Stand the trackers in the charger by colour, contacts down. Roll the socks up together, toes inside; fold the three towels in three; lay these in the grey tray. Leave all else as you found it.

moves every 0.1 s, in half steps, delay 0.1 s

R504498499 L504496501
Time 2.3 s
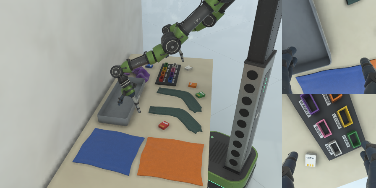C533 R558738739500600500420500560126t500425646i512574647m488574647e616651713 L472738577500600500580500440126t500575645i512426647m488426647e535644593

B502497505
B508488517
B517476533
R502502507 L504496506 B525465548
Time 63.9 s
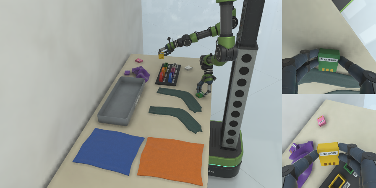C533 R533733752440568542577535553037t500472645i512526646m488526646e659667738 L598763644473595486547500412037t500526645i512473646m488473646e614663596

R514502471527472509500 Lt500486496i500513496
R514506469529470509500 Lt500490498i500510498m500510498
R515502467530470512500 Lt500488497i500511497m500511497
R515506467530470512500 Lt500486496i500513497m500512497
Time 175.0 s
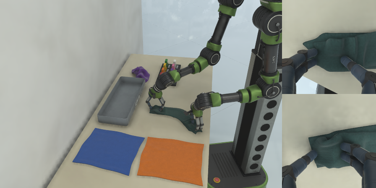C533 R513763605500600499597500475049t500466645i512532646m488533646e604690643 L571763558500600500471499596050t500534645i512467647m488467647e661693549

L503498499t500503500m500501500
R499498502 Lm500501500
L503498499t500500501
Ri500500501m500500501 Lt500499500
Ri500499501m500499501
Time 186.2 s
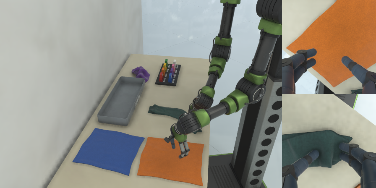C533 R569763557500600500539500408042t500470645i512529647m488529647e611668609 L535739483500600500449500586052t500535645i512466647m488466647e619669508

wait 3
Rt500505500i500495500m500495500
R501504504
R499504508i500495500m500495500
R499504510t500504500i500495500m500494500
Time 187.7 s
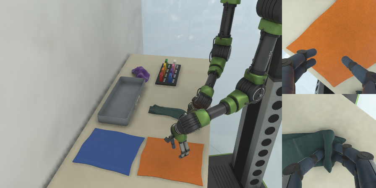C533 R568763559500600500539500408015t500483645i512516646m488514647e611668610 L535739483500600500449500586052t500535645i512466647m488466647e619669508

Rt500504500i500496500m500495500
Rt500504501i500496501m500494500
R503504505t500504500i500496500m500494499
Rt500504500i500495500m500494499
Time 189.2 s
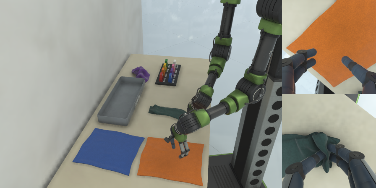C533 R567763560500600500539500408001t500487645i512504647m488505648e612668611 L535739483500600500449500586052t500535645i512466647m488466647e619669508

R502492507485500493500
R499486508480500491500
R498482512474500490500
R498480514468500488500
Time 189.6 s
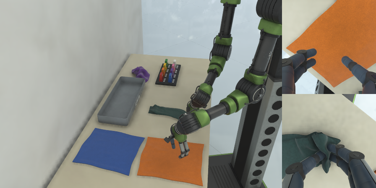C533 R567762561503600494539493408000t500487645i512504647m488505648e613669615 L535739483500600500449500586052t500535645i512466647m488466647e619669508

R498482514466500487500m500488494
R498486514466500487500
R496490513466500487500
R495492515466500487500
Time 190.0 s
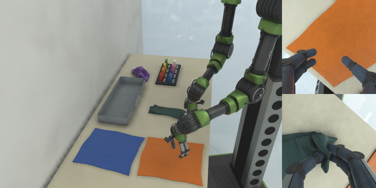C533 R567759562510597476537474411000t500487645i512504647m488504647e618670623 L535739483500600500449500586052t500535645i512466647m488466647e619669508

R494496517466502487500
R494496517466502487500
R494498519466500487500
R494498519464500486500
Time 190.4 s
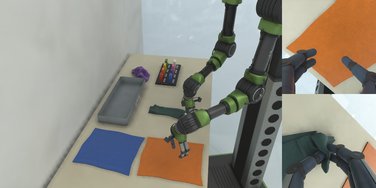C533 R566758564517589458534455418000t500488645i512504647m488504647e622669627 L535739483500600500449500586052t500535645i512466647m488466647e619669508

R496500520464500486500
R494502519467500485500
R494504519466500487500
R492508518466500487500
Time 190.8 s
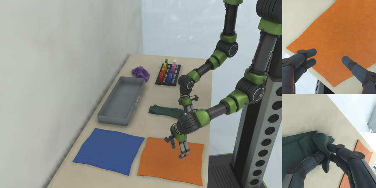C533 R565758567525577442530437429000t500488645i512504647m488504647e625669628 L535739483500600500449500586052t500535645i512466647m488466647e619669508

R494512519468500488500
R494512517472500489500
R498512514480500491500
R497510510485500495500
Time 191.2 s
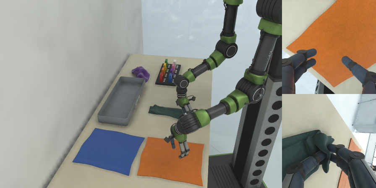C533 R564760569530563429524423441000t500488645i512504647m488504647e623669626 L535739483500600500449500586052t500535645i512466647m488466647e619669508

hold
R501502504496500499500
hold
hold
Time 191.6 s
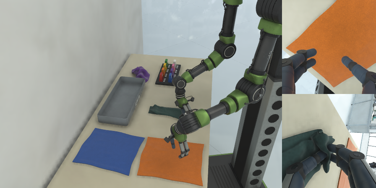C533 R564761570532558425522418447000t500488645i512505647m488504647e621669625 L535739483500600500449500586052t500535645i512466647m488466647e619669508

hold
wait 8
R501500503502500501500
R501500504504500501500
R498500506508500502500
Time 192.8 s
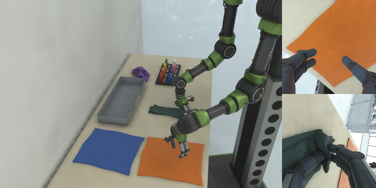C533 R564761571532558425522419446000t500488645i512505647m488504647e621669625 L535739483500600500449500586052t500535645i512466647m488466647e619669508

R498498508510500503500
R497498510511500504500
R496498511513500506500
R497498510511500506500
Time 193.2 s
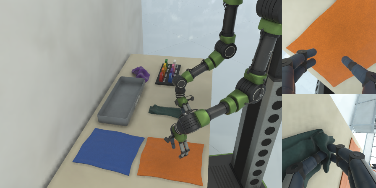C533 R563761572531563428524422442000t500488645i512505647m488504647e621669625 L535739483500600500449500586052t500535645i512466647m488466647e619669508

R498500508509500505500
hold
hold
hold
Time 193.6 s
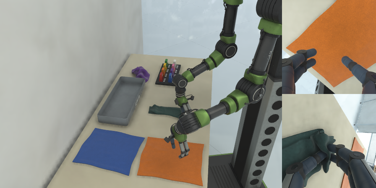C533 R562761573529567431526426438000t500488645i512505647m488504647e623669625 L535739483500600500449500586052t500535645i512466647m488466647e619669508

hold
Rt500509496i500493496m500491495
R502498501502500501500t500498499i500506499m500505498
R501498503504500501500t500484501i500521500m500521500
R501498503505500504500t500480501i500525500m500523500
R501498503507500504500t500482501i500521500m500522500
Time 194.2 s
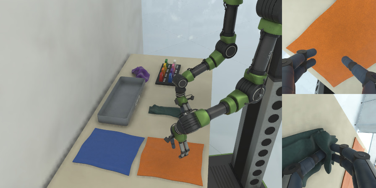C533 R562761573529568432526426437017t500481645i512516646m488515647e623669625 L535739483500600500449500586052t500535645i512466647m488466647e619669508

R503498503509500505500t500484501i500511500m500512500
R503500503510500503500t500484502i500504500
R503500503510500503500t500484502
R503500503510500503500t500484502
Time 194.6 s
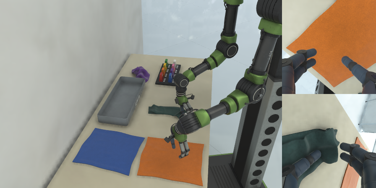C533 R562760573527572436528430434039t500474644i512531646m488531647e624669626 L535739483500600500449500586052t500535645i512466647m488466647e619669508

R503500503510500503500t500483502
R503502503510500503500t500483502
R504502506510500503500
R504502506510500503500t500484502
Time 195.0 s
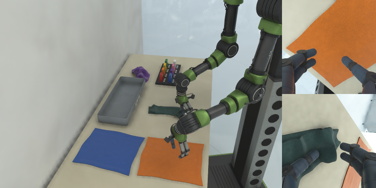C533 R562759573525576439529435430044t500470644i512531646m488531647e624669626 L535739483500600500449500586052t500535645i512466647m488466647e619669508

R504502506510500503500
R503502503510500503500
R503502503508500502500t500486501
R503502503506500502500
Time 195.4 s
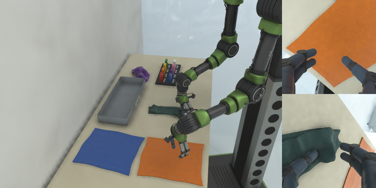C533 R562759574523579444530439427047t500467645i512531646m488531647e625669627 L535739483500600500449500586052t500535645i512466647m488466647e619669508

Rt500488501
R505504504502500501500
R506504502t500490501
Rt500491501
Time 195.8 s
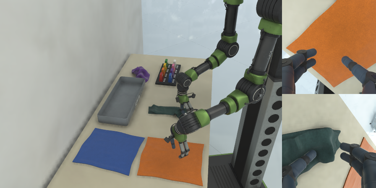C533 R561758574522581446531441425049t500465646i512531646m488531647e625669627 L535739483500600500449500586052t500535645i512466647m488466647e619669508

Rt500492501
Rt500493501
Rt500494501
hold
Rt500495501
Rt500495501
Rt500496501
Rt500496501
Rt500497501
R504504501t500502500i500497500m500497500
R506500502503500499500t500503499i500498500
R506494500504500499500t500508498i500494499m500494499
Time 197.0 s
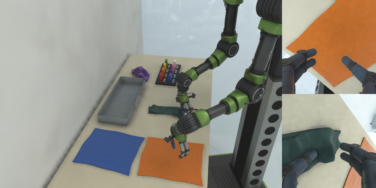C533 R561758574522581446531442425047t500466646i512530646m488530647e625669627 L535739483500600500449500586052t500535645i512466647m488466647e619669508

R506484496511498504500t500503499i500499500m500498499
R507476492518498508500t500507499i500495499m500495499
R508474488524500512500t500499501i500501501m500502501
R512478483529500514500m500502501
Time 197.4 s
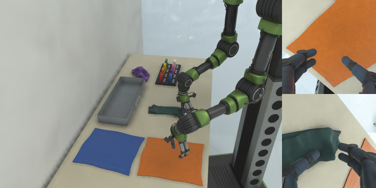C533 R562757574521584451533446422037t500472645i512527646m488526646e626669628 L535739483500600500449500586052t500535645i512466647m488466647e619669508

R513482479531500514500
R512484475533500515500
R513488473534500513500
R513490473536500514500
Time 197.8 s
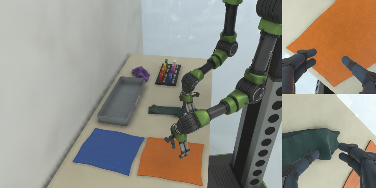C533 R564754571514593466536463414039t500471646i512527647m488527647e624669629 L535739483500600500449500586052t500535645i512466647m488466647e619669508

R514494471536500514500
R514496469534500513500
R514500469531500514500
R513502473527500513500
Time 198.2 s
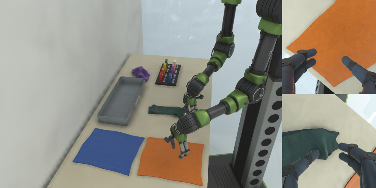C533 R566753566507599486538484409040t500471646i512527647m488528647e619670624 L535739483500600500449500586052t500535645i512466647m488466647e619669508

R511502478520500509500
R509502486513500504500
hold
hold
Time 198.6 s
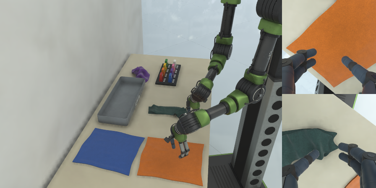C533 R567753563501600499538498408040t500471646i512527647m488528647e615669618 L535739483500600500449500586052t500535645i512466647m488466647e619669508

hold
hold
R501500503499500502500t500505500i500494500m500494500
R501502504
R499506508t500505500i500494500m500494500
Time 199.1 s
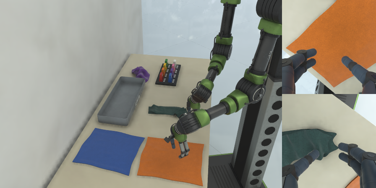C533 R567753562501600500538500408038t500472646i512526647m488527647e615669617 L535739483500600500449500586052t500535645i512466647m488466647e619669508

R501510511t500505500i500495500m500495500
R501514511t500504499i500497499m500497499
R499518510t500503500i500498500m500498500
R500520506502498501500
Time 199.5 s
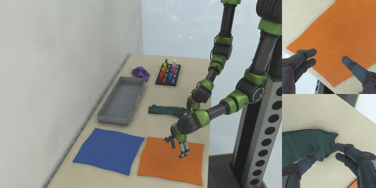C533 R567755564500600500538500408025t500478646i512520647m488520647e615669617 L535739483500600500449500586052t500535645i512466647m488466647e619669508

R501522504
R501522503
R501522503
R502520501501500503500
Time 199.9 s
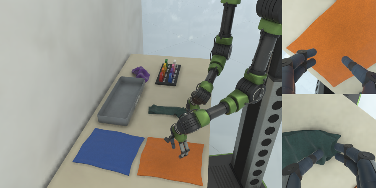C533 R567758564500600501539501408023t500480646i512519647m488519647e614669616 L535739483500600500449500586052t500535645i512466647m488466647e619669508

R502518501
R502514501
R502510501
hold
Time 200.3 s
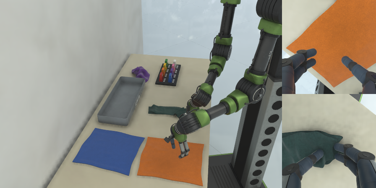C533 R567762564499600501539502408022t500480646i512519647m488519647e613669615 L535739483500600500449500586052t500535645i512466647m488466647e619669508

hold
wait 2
R501500503
R501502503
R501504503
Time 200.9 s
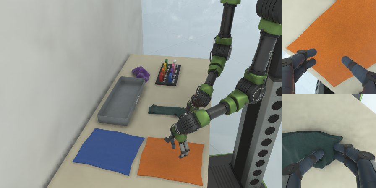C533 R567762564499600501539502408022t500480646i512519647m488519647e613669614 L535739483500600500449500586052t500535645i512466647m488466647e619669508

hold
R502502501
R502502501
R502504501
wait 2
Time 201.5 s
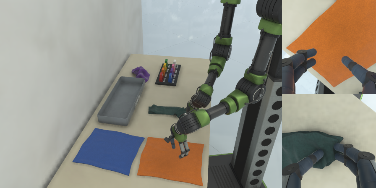C533 R567763564499600502539502408022t500480646i512519647m488519647e613669614 L535739483500600500449500586052t500535645i512466647m488466647e619669508

hold
Rt500505500i500494500m500494500
R503504499
R505504497t500505500i500494500m500494500
R506504496t500505500i500494500m500494500
R506504496t500505500i500494499m500494499
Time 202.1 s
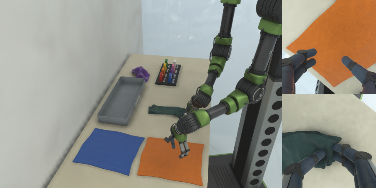C533 R567763564499600502539502408013t500484645i512514647m488514647e613669613 L535739483500600500449500586052t500535645i512466647m488466647e619669508

R506504496t500504500i500494499m500494499
R506504496t500504501i500494500m500494500
R506504496t500504500i500495500
R506504496t500499500i500495500m500495500
